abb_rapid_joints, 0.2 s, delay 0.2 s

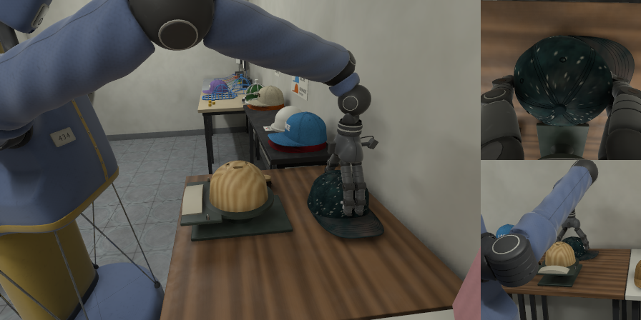R joints 114 8 -129 67 -66 36 -129, 960 -53 60, 0 1 -100, 12 -99 -1, 152, tips 0 -94 175, 15 90 177, -15 90 177. Torso joints 487. Base. Camera 723 -715 469, -7 90 -42, 100 7 -3
MoveAbsJ [114.4,8.0,-129.4,66.7,-65.6,35.8,-128.9], vmax, fine, tool0;
g_MoveTo 152.3;
Set_thumb [0.0,-94.1,175.4];
Set_index [15.2,90.3,177.4];
Set_middle [-15.2,89.9,177.4];
Set_torso [487.3];
Set_base [0.0,0.0,0.0];

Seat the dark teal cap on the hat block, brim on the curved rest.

MoveAbsJ [114.4,7.9,-129.6,66.8,-65.6,35.8,-128.8], vmax, fine, tool0;
g_MoveTo 144.7;
Set_thumb [0.0,-85.6,179.2];
Set_index [15.2,85.2,179.6];
Set_middle [-15.2,84.4,179.6];
Set_torso [497.1];
